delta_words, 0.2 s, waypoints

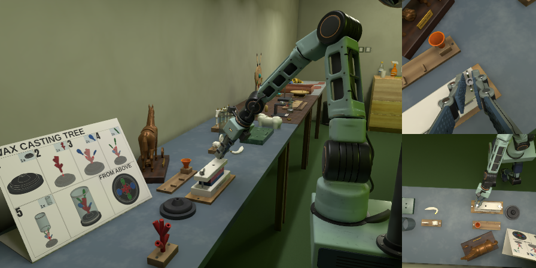R 75 435 1258, -41 81 43, 71 -1 70, 14. Base. Camera 554, 0 27 96, 100 1 0

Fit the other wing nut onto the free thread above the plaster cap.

R up 4 away 1 tipnear 1 cw 5 close 5 B500500500
